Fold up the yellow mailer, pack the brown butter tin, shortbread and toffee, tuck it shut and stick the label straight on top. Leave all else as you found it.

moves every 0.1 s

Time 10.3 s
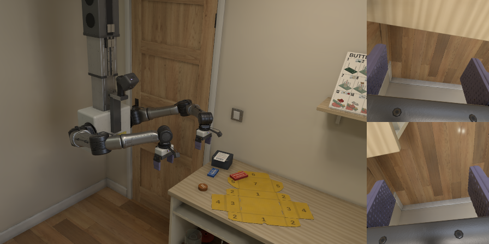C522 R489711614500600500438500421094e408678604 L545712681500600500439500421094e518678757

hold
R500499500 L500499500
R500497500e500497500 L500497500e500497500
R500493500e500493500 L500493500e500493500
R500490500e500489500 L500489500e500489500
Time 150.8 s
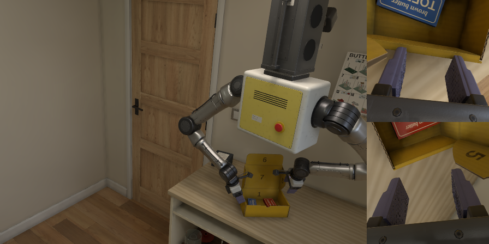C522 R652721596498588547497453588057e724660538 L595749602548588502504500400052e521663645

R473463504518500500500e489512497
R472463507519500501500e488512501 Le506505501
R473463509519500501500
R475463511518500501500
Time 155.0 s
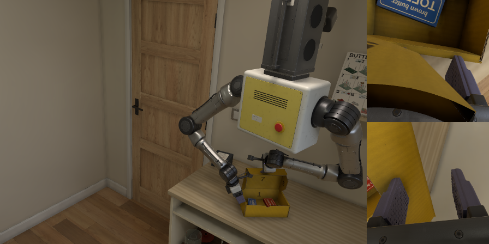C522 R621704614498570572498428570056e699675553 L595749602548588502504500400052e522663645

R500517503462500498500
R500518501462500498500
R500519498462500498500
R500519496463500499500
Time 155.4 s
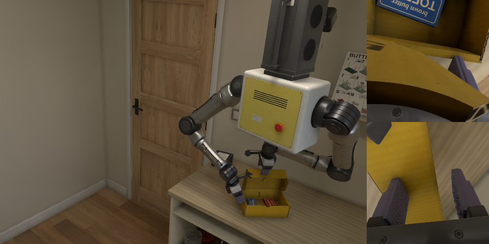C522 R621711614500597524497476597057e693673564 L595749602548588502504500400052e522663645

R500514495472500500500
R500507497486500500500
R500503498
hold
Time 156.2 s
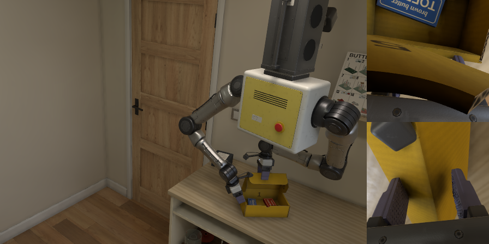C522 R621720608500599484497516599057e687674566 L595749602548588502504500400052e522663645

R502532474519500500500
R502532478529500501500
R501530483529500501500
R501526490524500501500
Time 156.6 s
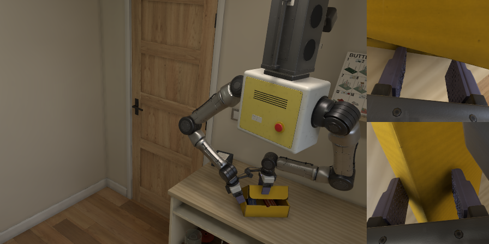C522 R622733598500599516497484599057e693679551 L595749602548588502504500400052e522663645

R501521496518500501500
R501520499516500501500
R501518499516500501500
R500511499511500500500
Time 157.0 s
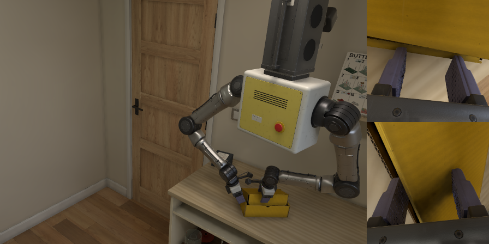C522 R622742597499592539498461592057e693681541 L595749602548588502504500400052e522663645

R500504500505500500500
hold
hold
R500503499488500499505
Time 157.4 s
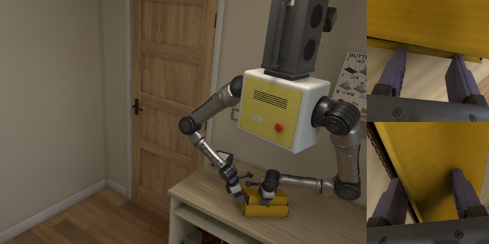C522 R622743596499590543497457590057e693682540 L595749602548588502504500400052e522663645

R500507497477500499500e495496525
R501507496475500499500
R501507494478500499500
R500506493482500499500
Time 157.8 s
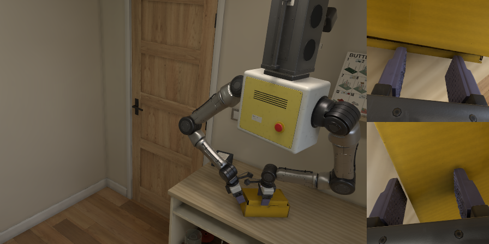C522 R622745595500599516497484599062e691680548 L595749602548588502504500400052e522663645

R500506494485500499500
R500506496489500500500
R501506497493500500500
R501505498495500500500
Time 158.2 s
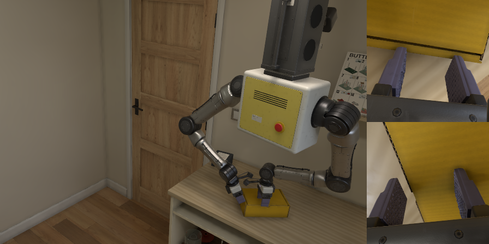C522 R622747593500600496497504600062e688680552 L595749602548588502504500400052e522663645

R501504499
R501503499
R501502499499500500500
hold
hold
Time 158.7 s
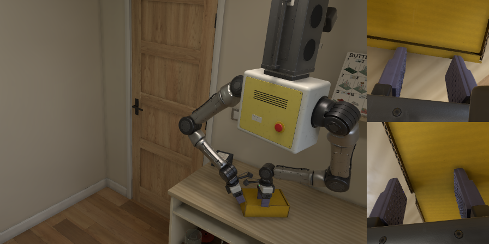C522 R622748593500600494497506600062e688680552 L595749602548588502504500400052e522663645

R505489502500500499460 L490497503506500504478
R513477508501500499460 L480485509513501505500
R527474521502500500460 L472472521517502505500
R540479531503500501500 L468468535519503505500e483470518
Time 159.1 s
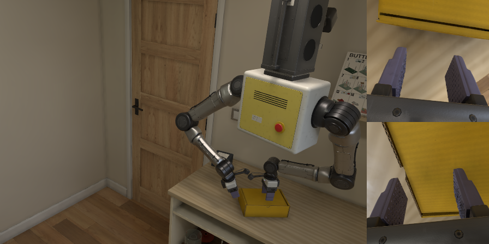C522 R630739599500600496497504600056e693678554 L585741608542589517501518402047e517658646

R546484536503500501460 L472475548521503504500e488470523
R547487535503500500460 L478485556522503504500
R541490530502500500460 L484494561522503504500
R531493524502500500467 L488500563522503504500
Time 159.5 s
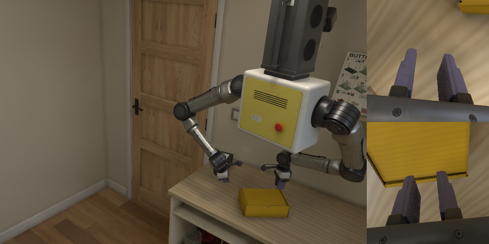C522 R648734612500600499497501600020e705669557 L577736632539582542495548413030e514647656

R516496513 L490502563521503504500
R506499504 L489502563520503504500
L489502563520503504500
R500501500 L490503564521503504500e506496512
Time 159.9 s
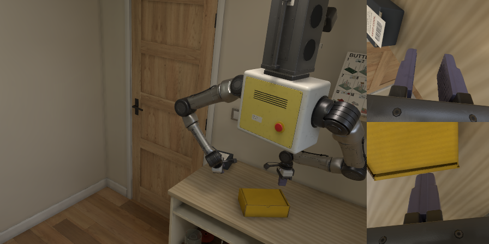C522 R651733615500600500497500600000e707668557 L573737660538567563487572431030e515642662

L490503563521503504500e507499510
L490502560520503504500e507501508
L491502552517502504500
L494502540513501503500
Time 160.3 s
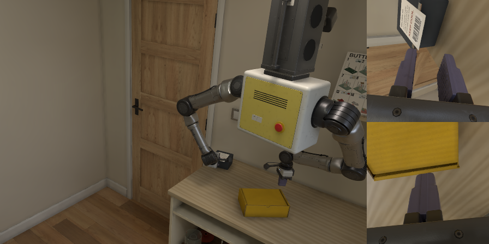C522 R651733615500600500497500600000e707668557 L569738684537550578481587454030e518642665

L496501521507501501500
L498500507503500500500
hold
hold
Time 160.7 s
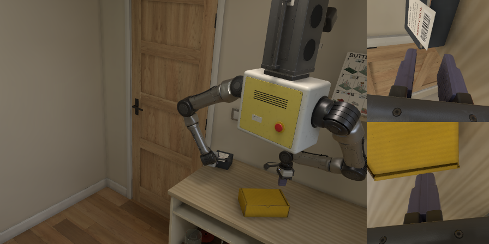C522 R651733614500600500497500600000e707668557 L569738687538546580481589458030e518643665

hold
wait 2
R499500501
hold
hold
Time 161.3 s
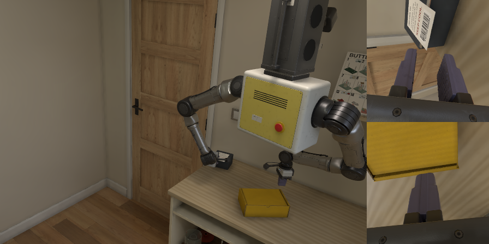C522 R651733615500600500497500600000e707668558 L569738687537546580481589458030e518643665

hold
L504507508506500498500
L508515516512500495500
L512520523516500493500
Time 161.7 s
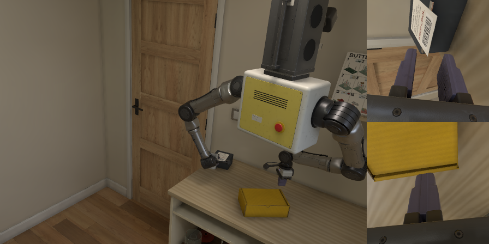C522 R651733615500600500497500600000e707668558 L571742692540535585485594468030e520649662

L513519529517500492500
L514513530511500495500
L513506526504500498500
L508501520
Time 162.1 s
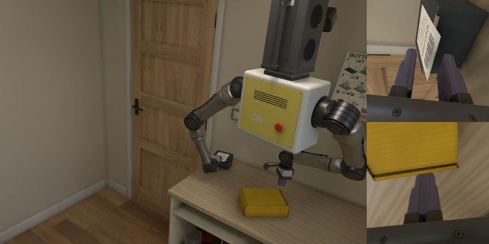C522 R651733615500600500497500600000e707668557 L577747704542520589491598482030e529660658

L504501511
L501501504
hold
L500500500
hold
L500500500500500500470
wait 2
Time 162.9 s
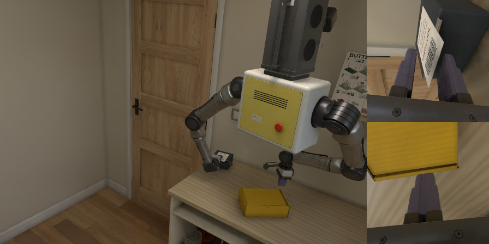C522 R651733615500600500497500600000e707668558 L577747705541521589491598481030e530661659

hold
hold
hold
hold
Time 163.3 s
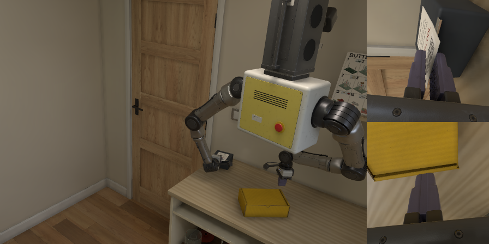C522 R651733615500600500497500600000e707668558 L577747705541521589491598481006e530661659

hold
hold
hold
L500496499
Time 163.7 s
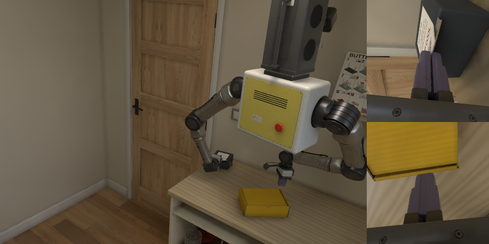C522 R651733615500600500497500600000e707668557 L577747705541521589491598481000e530661659

L500492499
L498489496
L497486492
L495481490
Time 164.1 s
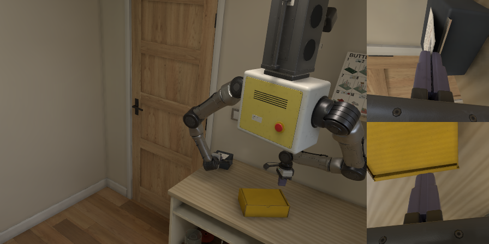C522 R651733615500600500497500600000e707668557 L577742704541521589491598481000e527657661

L496479484
R500500500 L503484466500497500500
L511491447500494500500e495507486
L515494436500493500500e499516479
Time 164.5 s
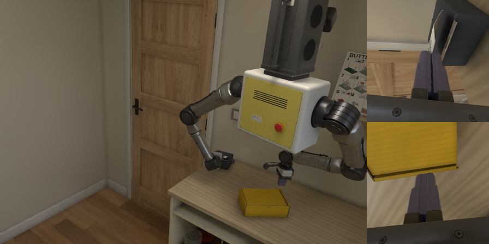C522 R651733615500600500497500600000e707668558 L577735690538521590492598480000e522654659

L516494436501492500500
L516493436501492500500
L516494436500493500500
L515494437500493500500
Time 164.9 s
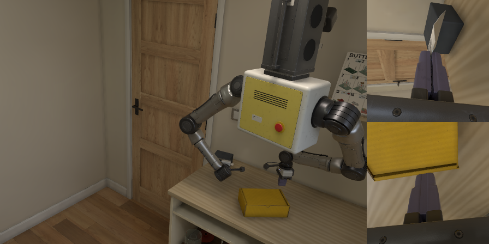C522 R651733615500600500497500600000e707668558 L584732662527521594494598480000e522663646

L516493438501493500500
L520494438500493499500
L523496439500493499500e511523439
L529497442500492500500e514521426
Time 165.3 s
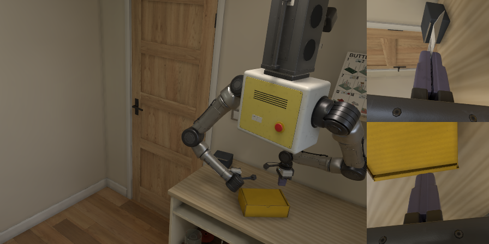C522 R651733615500600500497500600000e707668558 L592730636517521596497598479000e526673624

L533498445500492500500e522517423
L540500450501493500500e532515426
L544502453501493500500e542514436
L549503457500492500500e551511441
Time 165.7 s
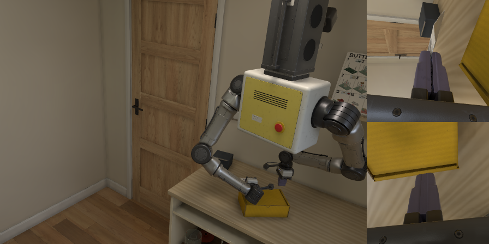C522 R651734615500600500497500600000e707668558 L605730616507520598498598480000e539680593

L551503462499493500500e556508451
L545504469499494500500e550502458
L534503477500496500500e541500469
L519502487500498500500e523499484
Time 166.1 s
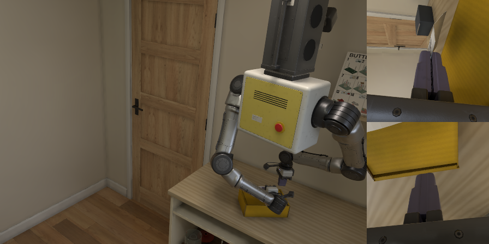C522 R651734615500600500497500600000e707668558 L626731599496520598500598480000e560682575

hold
hold
hold
R490502500 L500510501
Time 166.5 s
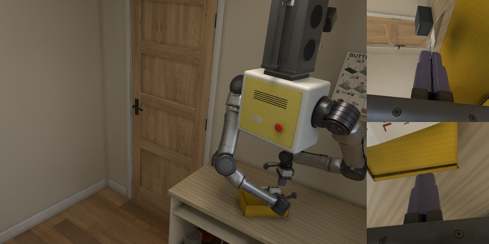C522 R651733615500600500497500600000e707668558 L628731598496521598500598479000e562682574

R478503501 L500520502499500499500
R466505502 L499523500496500499500
R462507502500499500500 L500521496492500500500
R461512501 L500518495490500500500
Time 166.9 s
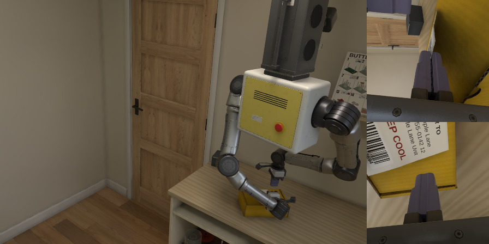C522 R641735615500600500497500600000e698671562 L628739598496524597501597476000e565682574

R464517501 L500514496489500499500
R475521501 L500511497489500499500
R486522500 L500508497490500500500
R496518500 L500504498494500500500
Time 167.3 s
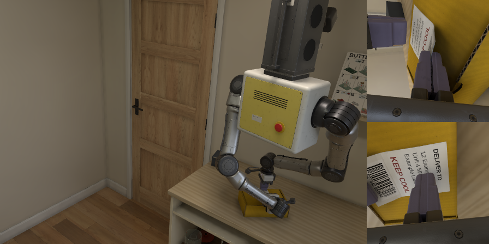C522 R628743616500600500496500600000e687675564 L628745597496539592502592461000e564682573

R499512500
R500508499
R500506499
R500504500
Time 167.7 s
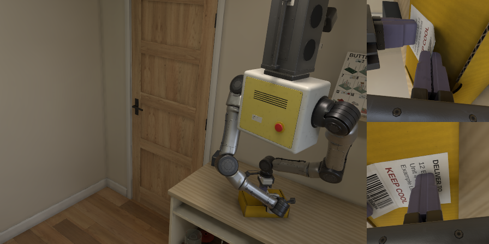C522 R627748616500600500496500600000e685676564 L628745596496542591501591458000e563682573

hold
hold
L500500500500500500500
hold
hold
hold
L500500500500500500500
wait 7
L500500500500500500510
hold
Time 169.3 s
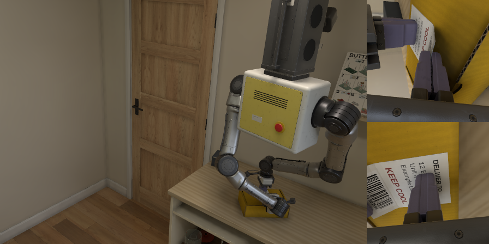C522 R627748616500600500496500600000e685676564 L628745597496541591501591459000e564682573

hold
hold
hold
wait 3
L500500499
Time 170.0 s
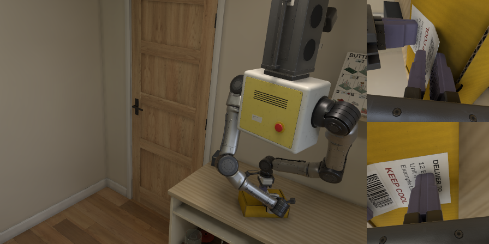C522 R627748616500600500496500600000e685676564 L628745597496541591501591459010e564682573

L500498495499500500500
L500495489e498499499
L501491480499500500500e500500500
R500502499 L499489475498500500500e499499499
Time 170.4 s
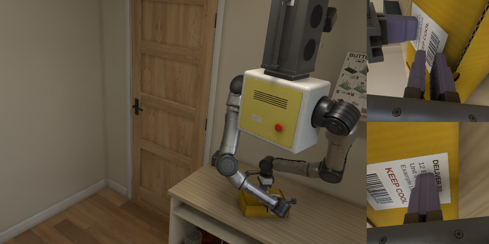C522 R627748616500600500496500600000e685676564 L628743592496542591501591458010e563682573

R500497497 L484484471491500499500e478492494
R500492492 L466480472484500499500
R500493482 L451480482480500499500
R502498474 L445483496480500499500
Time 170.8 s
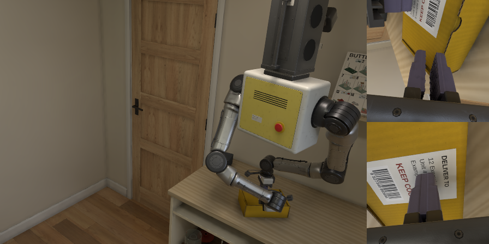C522 R627746612500600500496500600000e687677561 L616735581497560580502580440010e547675570

R502503479 L442485505480500499500e434474520
R500506490 L442485507480500499500e437474531
R500507498 L443485509481500499500e441469534
R500507499 L444487508481500499500e446465535
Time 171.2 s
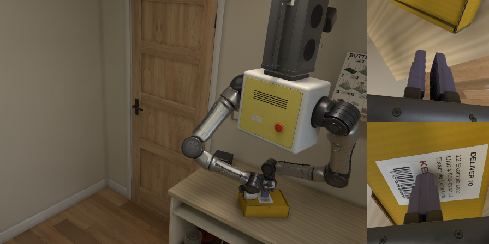C522 R628748607500600500496500600000e689678557 L591729584498581559503559419010e520663582

R500505500 L451489506484500499500e455466534
R500502500 L462491505488500499500e468475535
R500497497 L478494503492499500500e483487526
R500491493
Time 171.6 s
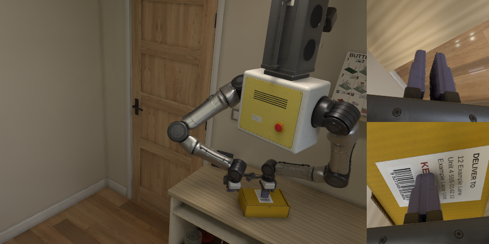C522 R628748606500600500496500600000e689678557 L575725586499590543503543410010e505652596

R502491482 L500500499500500500500
R502497474
R500504478
R500507490
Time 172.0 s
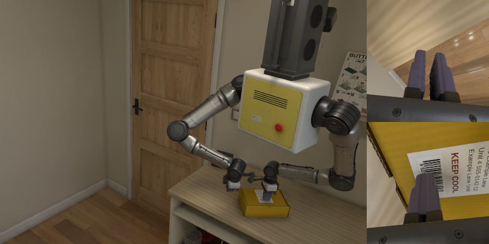C522 R628746597500600500496500600000e692679551 L574725586498591542504542409010e505652596

R501508498
R500508500
R500505500
hold
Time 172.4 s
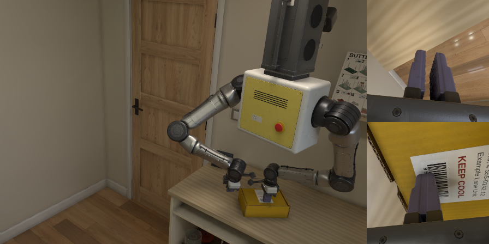C522 R628749597500600500496500600000e692679551 L575725586498591542504542409010e505652596

hold
R503488501500499500540 L500500500500500500540
R510473502500499500540 L500500500500500500540
R528466505500500500540 L501500500500500500540
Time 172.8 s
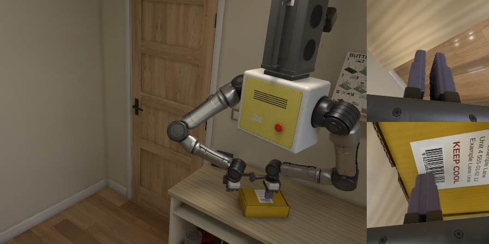C522 R631741597500600500495500600000e695678551 L574725587498591542504542409010e505652596

R546470506499501500540 L500500500500500500540
R557475508499500500540 L501500500500500500540
R560479509500500500540 L500500500500500500540
R560481509500500500540 L500500500500500500538
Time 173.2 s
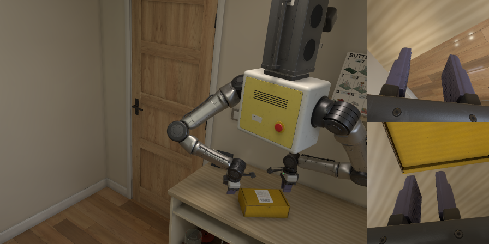C522 R652732600500600500496500600022e712668547 L575725587498591542504542409041e505652596

R559482509500500500540
R550484508500500500539
R539488506
R521494503
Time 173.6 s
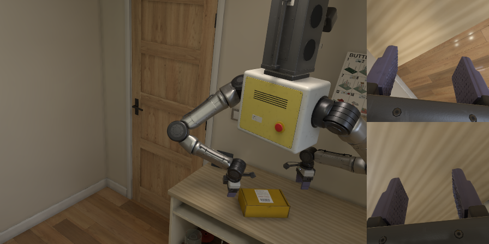C522 R673725603500600500496500600058e724659542 L575725587498591542504542409070e505652596

hold
hold
hold
hold
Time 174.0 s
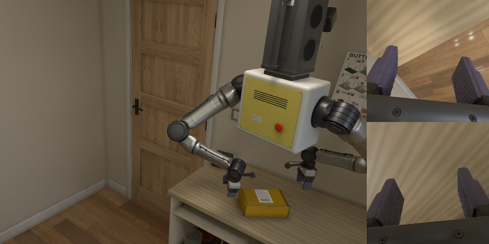C522 R675725603500600500496500600070e725658542 L575725587498591542504542409070e505652596

hold
hold
hold
hold
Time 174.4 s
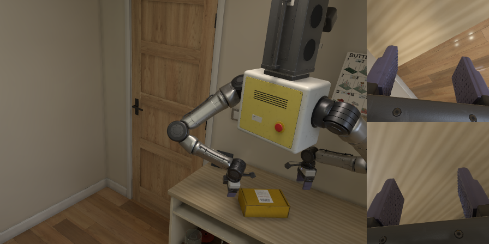C522 R675725603500600500496500600070e725658542 L575725587498591542504542409070e505652596

hold
hold
hold
hold
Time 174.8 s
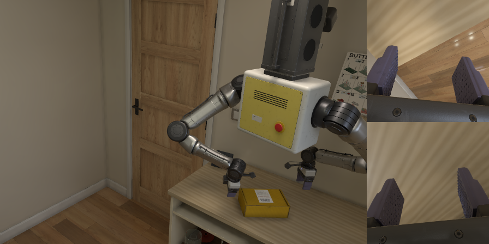C522 R675725603500600500496500600070e725658542 L575725587498591542504542409070e505652596

done
